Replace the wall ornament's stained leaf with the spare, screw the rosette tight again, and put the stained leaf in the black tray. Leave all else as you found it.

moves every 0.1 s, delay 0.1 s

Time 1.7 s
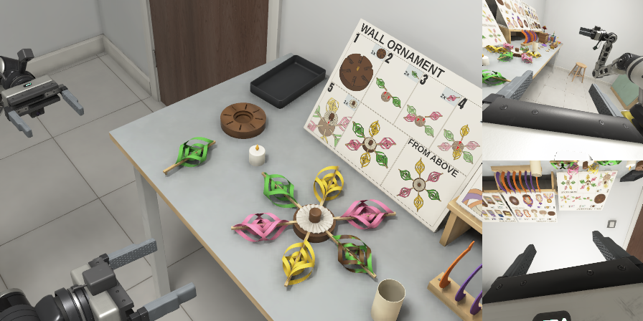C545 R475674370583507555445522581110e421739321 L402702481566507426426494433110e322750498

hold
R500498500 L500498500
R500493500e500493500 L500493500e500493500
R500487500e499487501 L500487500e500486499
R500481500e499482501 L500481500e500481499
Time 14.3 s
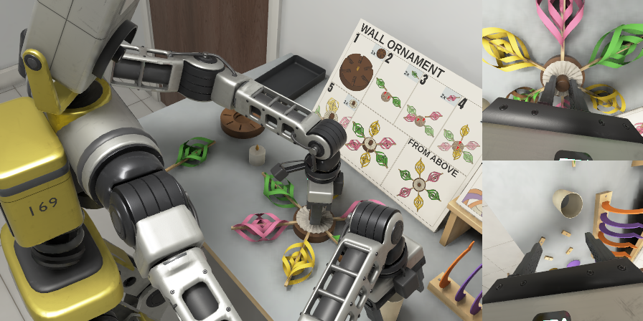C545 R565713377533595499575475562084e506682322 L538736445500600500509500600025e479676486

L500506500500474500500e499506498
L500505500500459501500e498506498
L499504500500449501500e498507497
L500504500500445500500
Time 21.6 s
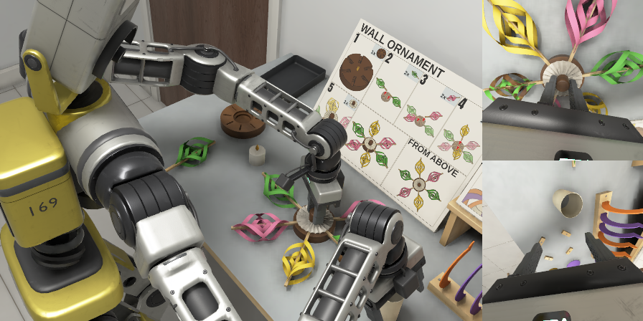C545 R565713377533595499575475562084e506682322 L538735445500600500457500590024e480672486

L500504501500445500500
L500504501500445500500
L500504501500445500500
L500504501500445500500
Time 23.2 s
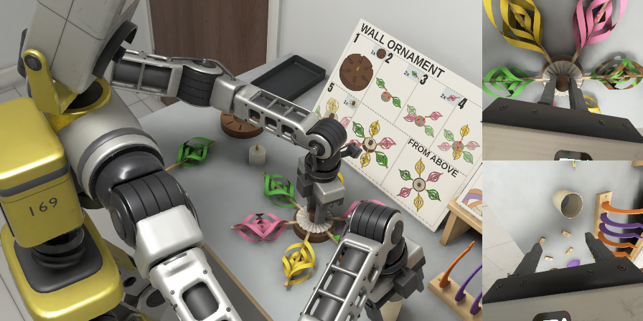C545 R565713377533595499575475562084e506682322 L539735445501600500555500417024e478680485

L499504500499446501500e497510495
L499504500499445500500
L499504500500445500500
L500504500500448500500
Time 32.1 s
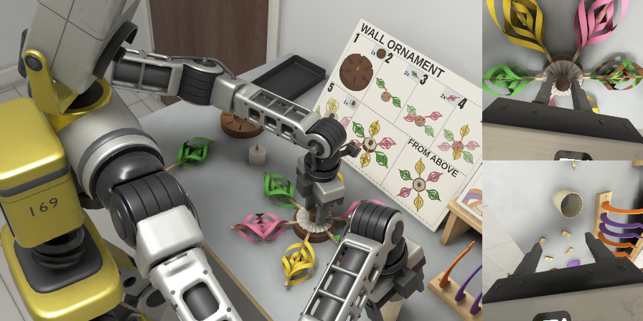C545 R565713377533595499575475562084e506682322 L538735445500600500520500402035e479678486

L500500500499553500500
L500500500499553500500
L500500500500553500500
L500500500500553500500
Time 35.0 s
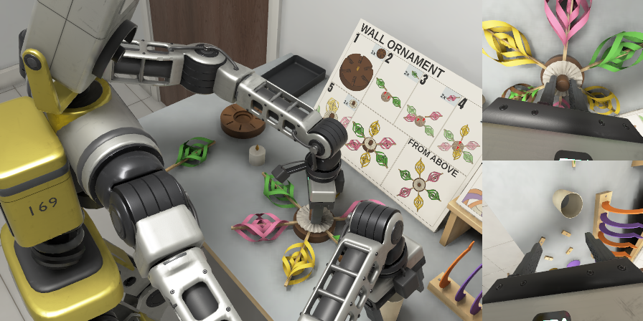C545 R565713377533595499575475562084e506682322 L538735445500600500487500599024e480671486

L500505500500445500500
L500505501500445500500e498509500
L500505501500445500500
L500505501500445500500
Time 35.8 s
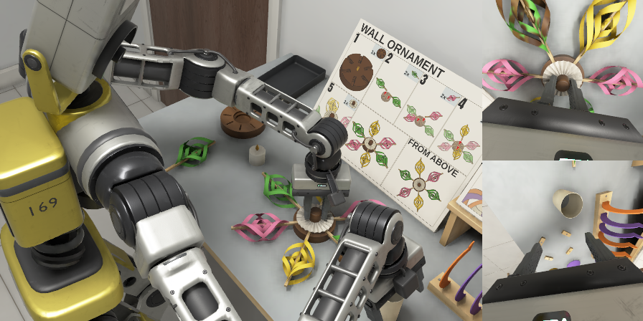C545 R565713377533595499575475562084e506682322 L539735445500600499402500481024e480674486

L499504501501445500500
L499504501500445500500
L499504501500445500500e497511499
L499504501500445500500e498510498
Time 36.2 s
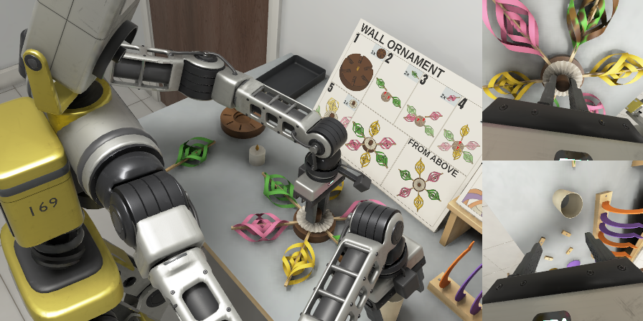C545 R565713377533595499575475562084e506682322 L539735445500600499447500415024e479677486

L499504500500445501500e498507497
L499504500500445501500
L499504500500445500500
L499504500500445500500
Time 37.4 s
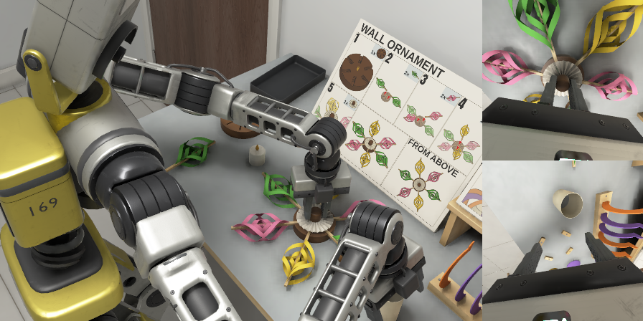C545 R565713377533595499575475562084e506682322 L538735445500600501597500524024e477684483

L500501500
L500501500500498500511
hold
L500500500
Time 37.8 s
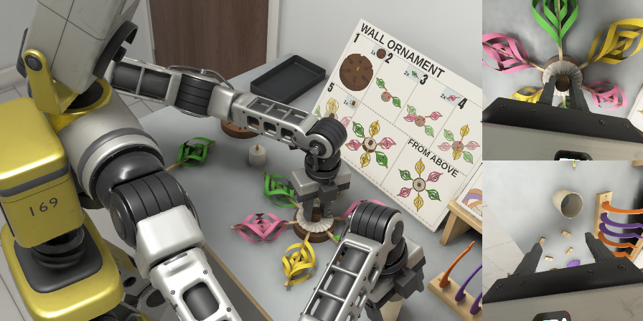C545 R565713377532595499575475562084e506682322 L538735445500600500594500535035e477684482

hold
L500500500500512500500
L500500500500533500500
L500500500500548500500
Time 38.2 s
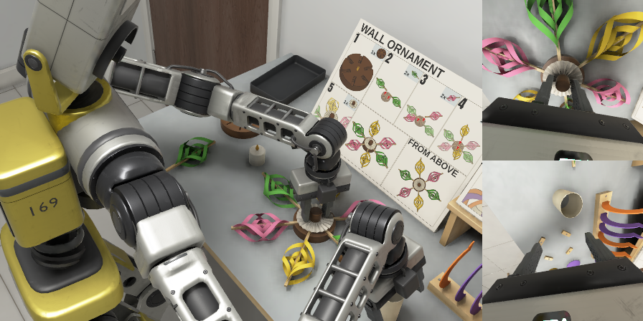C545 R565713377533595499575475562084e506682322 L538735445500600500599500513035e477683483

L500500500500553500500
L500500500500553500500
L500499500500553500500
L500500499500553500500
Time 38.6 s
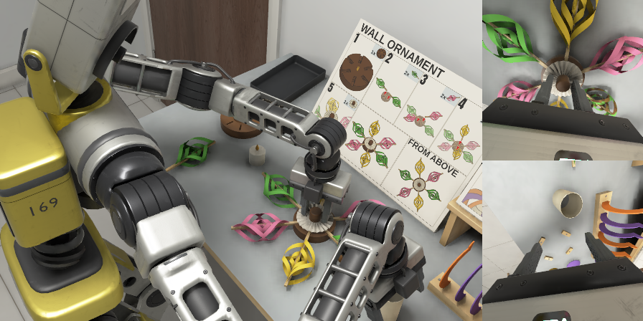C545 R565713377533595499575475562084e506682322 L538735445501600500578500438035e478680485

L500500500500553501500
L500500500500553501500
L500500500499553500500
L500500500499553500500
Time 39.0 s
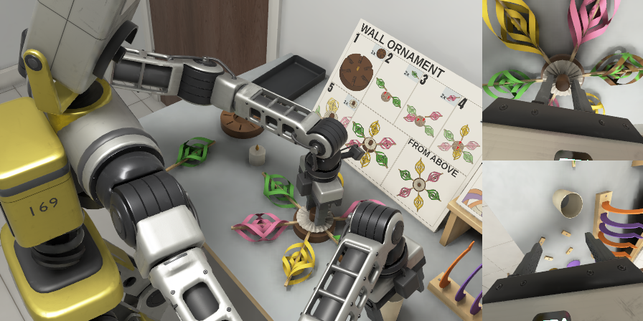C545 R565713377532595499575475562084e506682322 L538735445500600500509500400035e479677486

L500500500500553500500
L500500500500553500500e500499500
L500500500500553500500
L500500500500553500500
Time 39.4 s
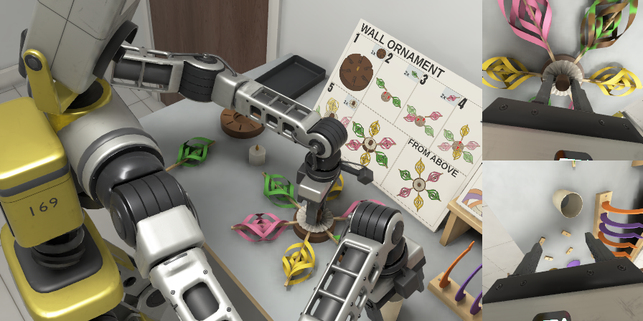C545 R565713377533595499575475562084e506682322 L538735445500600500435500424035e479676486

L501500500500553500500
L500500500500553500500
L500500500499553500500
L500500500499553500500
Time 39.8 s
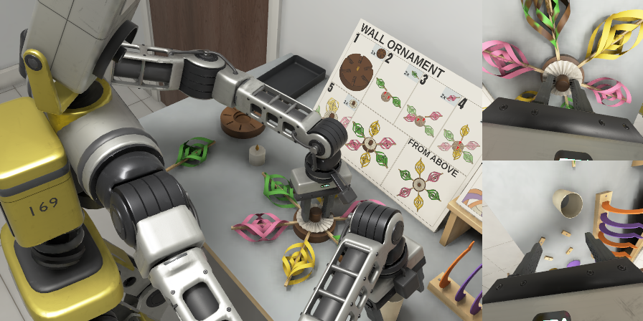C545 R565713377532595499575475562084e506682322 L538735445500600500400500495035e480674486

L500500501500553500500
L500500500500553500500
L500500500500553500500
L500500500500553500500
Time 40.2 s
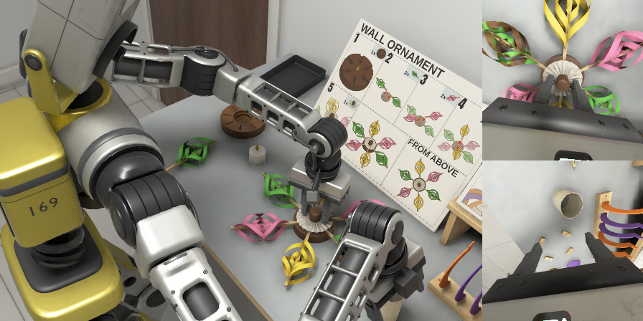C545 R565713377532595499575475562084e506682322 L538735445500600500427500568035e480672487

L500500500500553500500
L500500500500553500500
L500500500500553500500
L500500500500541500500
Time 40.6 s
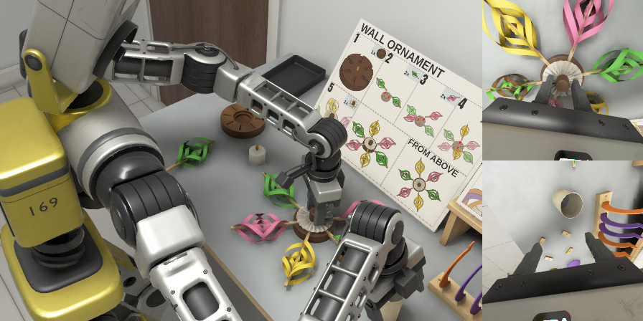C545 R565713377532595499575475562084e506682322 L538735445500600500498500600035e480670487

L500500500500520500500
hold
hold
L500500500500499500465
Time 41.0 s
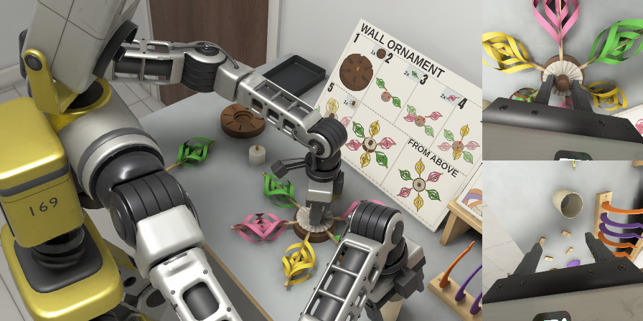C545 R565713377533595499575475562084e506682322 L538735445500600500516500599035e480670487

hold
hold
hold
L500500500500499500500
L500501500500492500500e499506499
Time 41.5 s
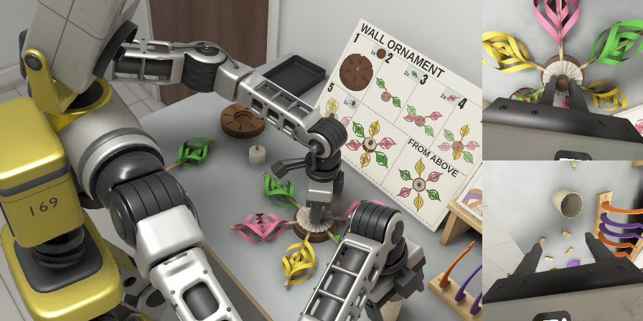C545 R565713377532595499575475562084e506682322 L538735445500600500515500599025e480670487

L500502500500483500500
L500503500500467500500
L500503500500453500500
L500502500500446500500
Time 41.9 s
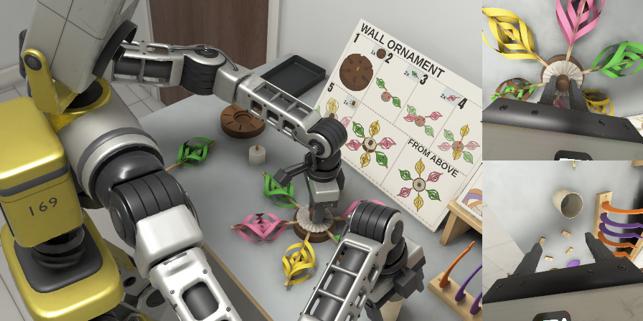C545 R565713377533595499575475562084e506682322 L538735445500600500469500595025e480672487

L500502500500445500500
L500502500500445500500
L500502500500445500500
L500502500500445500500
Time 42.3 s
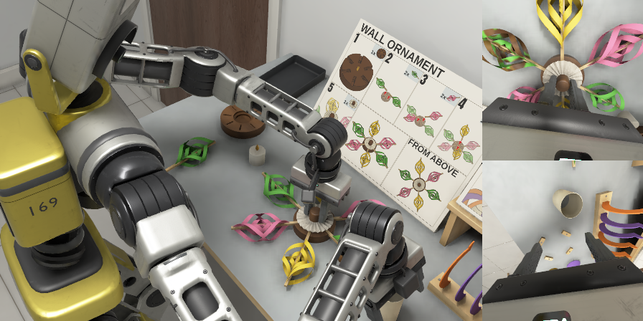C545 R565713377533595499575475562084e506682322 L538735445500600500409500542025e480673487

L500502500500445500500
L500502500500445500500
L499502500500445500500
L499502500500445500500
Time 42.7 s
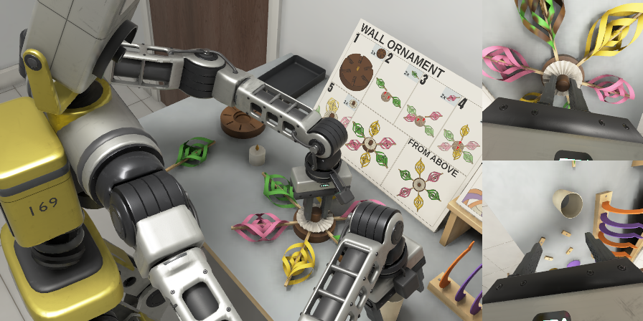C545 R565713377533595499575475562084e506682322 L539735445500600500408500462025e480674486

L499502500500445500500e498508499
L499502500500445500500
L500502500500445500500
L500502500500445500500
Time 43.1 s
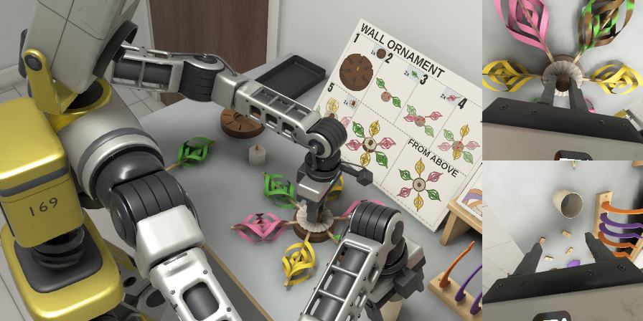C545 R565713377532595499575475562084e506682322 L539735445500600500465500406025e479676486

L499502500500445500500
L499502500500445500500
L499502500500445500500
L500502500500445500500e498509496
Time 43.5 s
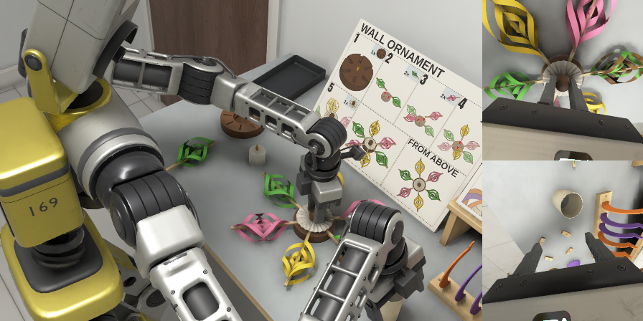C545 R565713377533595499575475562084e506682322 L539735445501600500545500411025e478678486

L500502500500445500500
L500502500499445500500
L500502500499445500500
L500502500500445500500
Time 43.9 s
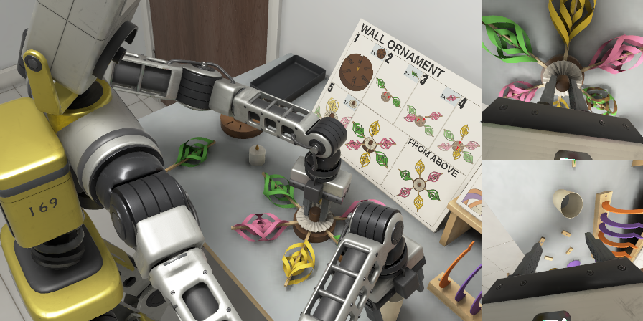C545 R565713377533595499575475562084e506682322 L538735445500600500596500472025e478681484

L500502500500447500500
L500501499500460500500
L500500499500475500500
L500498500500487500500
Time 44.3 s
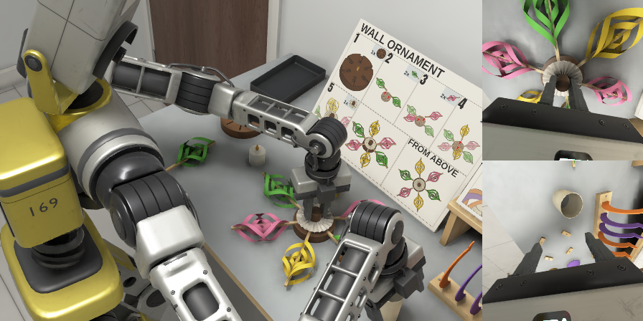C545 R565713377533595499575475562084e506682322 L538735445500600500595500531025e477683483

L500495500
L500493500
L500492500
L500491500
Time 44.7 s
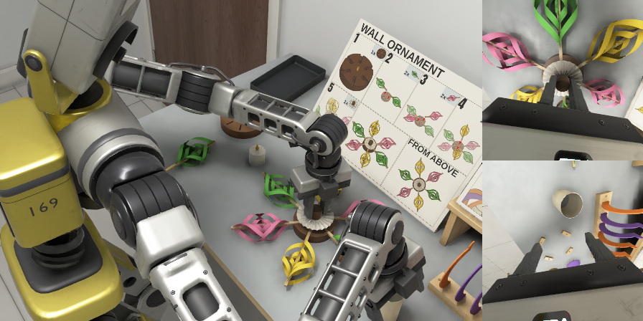C545 R565713377533595499575475562084e506682322 L538732445500600500594500535025e478682483

L500491500
L500494500
L500496500
hold
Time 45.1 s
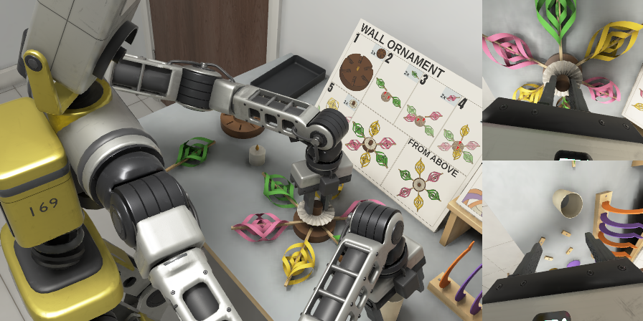C545 R565713377533595499575475562084e506682322 L538729445500600500594500535025e478681484

hold
hold
L500498500
R500500501 L499495501
R499499506 L498491507500503499500
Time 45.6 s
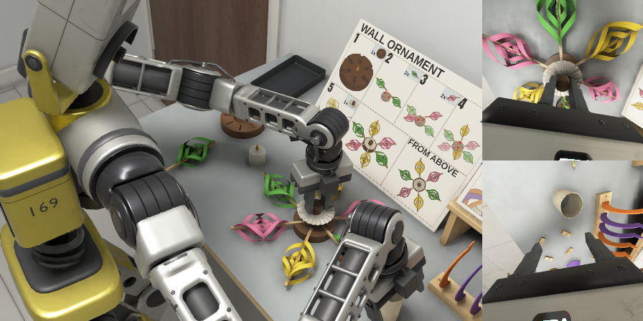C545 R565713377532595499575475562084e506682322 L538728445500600500594500535025e478680484

R497498513499500501500 L496489514501506499500
R495498522497500502500 L493488524502510499500
R493497529496500503500 L490489532503514499500e491502529
R491498538496501504500e530512535 L488490542503518498500e486504537
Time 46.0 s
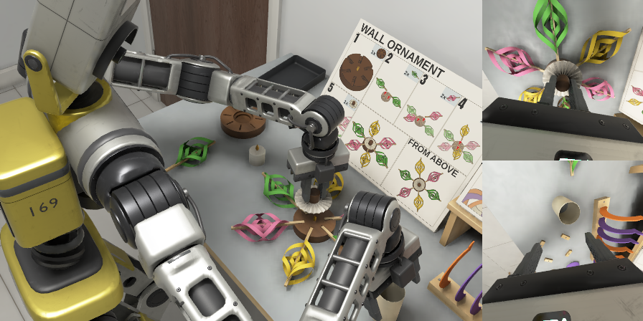C545 R563712384531595496575478562084e514681328 L536724453502600502597497524025e476680494

R490500545495501504500e533511544 L486492548504521498500
R490505548494501504500e532507547 L485493551504522498500
R489510547494501503500e527503546 L485493550505522498500
R489517545494501503500e522501544 L485493550505522498500
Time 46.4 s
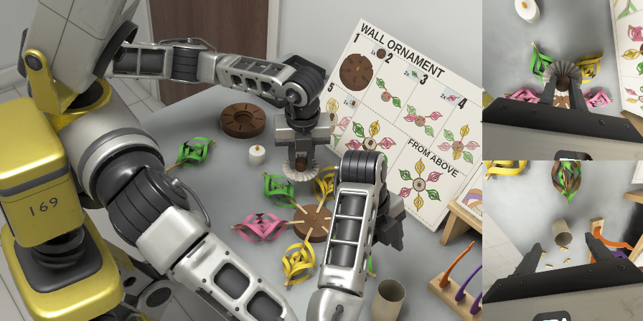C545 R559713403524596487578488562084e527685347 L530720474508599506599493492025e467680513

R490521544495501504500e518499543 L484493551505522499500
R491521539496501504500e514497538 L484494551506522499500
R492518532496501503500e511495532 L485495551506522499500
R494513523e507496523 L485496551507522499500
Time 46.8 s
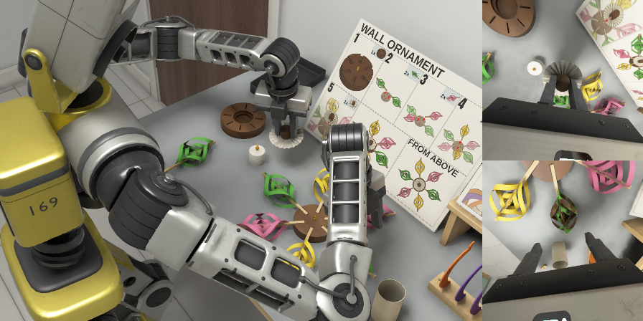C545 R555722421519596479579498561084e534684364 L523717496513598511591493459025e454677529

R496509516499500501500e504498515 L485497551507521500500
Re502499507 L485497551507521500500
R500501502 L485497551507522500500
L485497551508522500500
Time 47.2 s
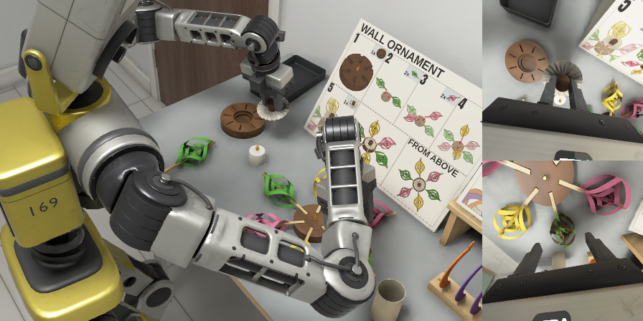C545 R554725427518596477579500561084e535683369 L517716519519597516572498431025e439673539

L485497551508521500500
L485497551509521501500
L485497550509521501500
L486497545508519501500
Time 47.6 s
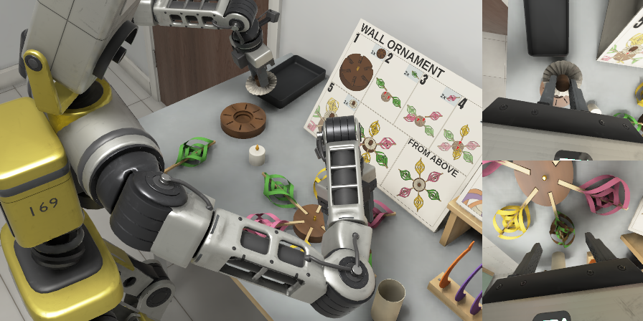C545 R554725427518596477579500561084e535683368 L510714541524595522547508412025e425669545

L488498538507516501500
L492498528505512501500
L495499518503507501500
L497499509502504500500
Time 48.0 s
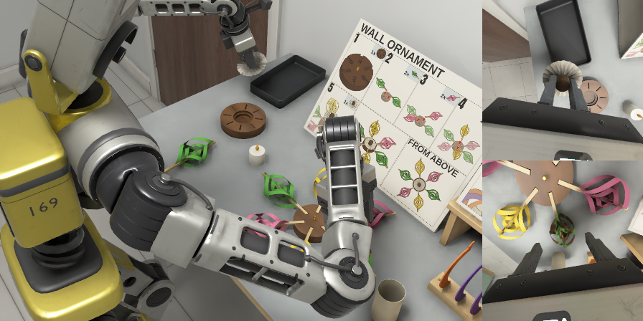C545 R554725427518596477579500561084e535683368 L506713556528593524526517405025e418668546

L499500503
hold
hold
R501504499
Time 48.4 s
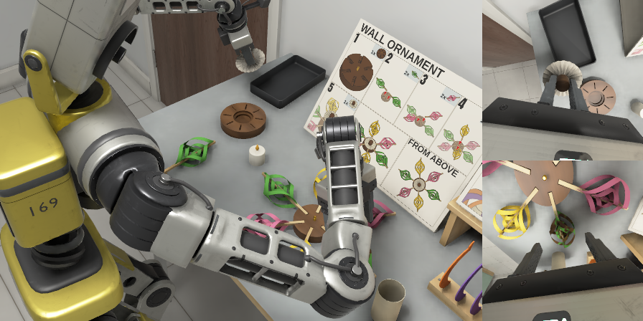C545 R554725427518596477579500561084e535683368 L505713558528593525524518405025e418668547

R502508498500501500500e501496497
R503514496e502493497
R503519495500501500500e501495495
R504524494500501500500e500497495
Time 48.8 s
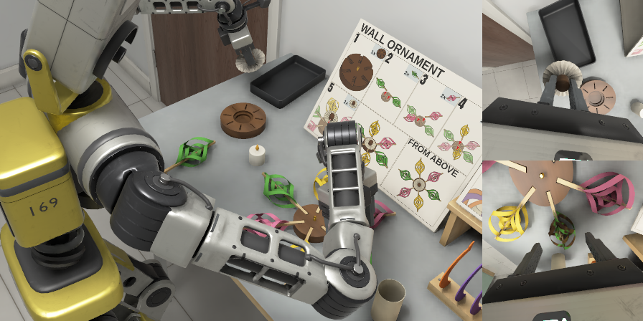C545 R555730425518596477580500560084e536682367 L505713558528593525524518405025e418668547

R505524494500501500493e499501495
R504521495e498504497
R502517496
R502510497500500500500
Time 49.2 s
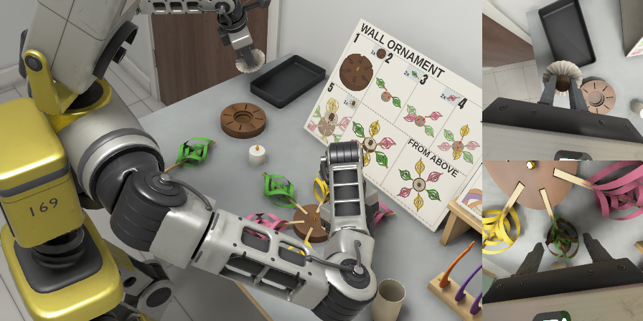C545 R556739423517596476581500559077e535683365 L505713558528593525524518405025e418668547

R501506498
hold
R500501500
hold
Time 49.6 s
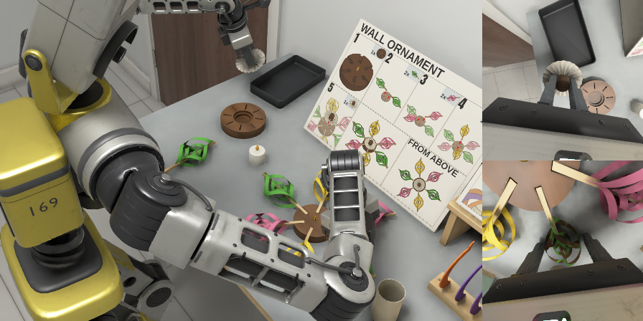C545 R557742422517596476581500559077e535683365 L505713558528593525524518405025e418668547

hold
R500500500500500500495
hold
R500500500500500500495
hold
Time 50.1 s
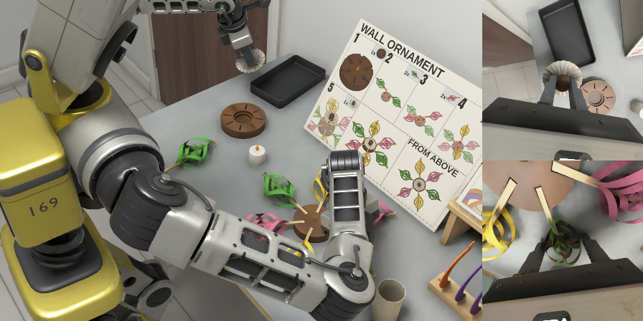C545 R557742422517596476581500559067e535683365 L505713558528593525524518405025e418668547

R500500500500500500495
hold
R500500500500500500495
hold
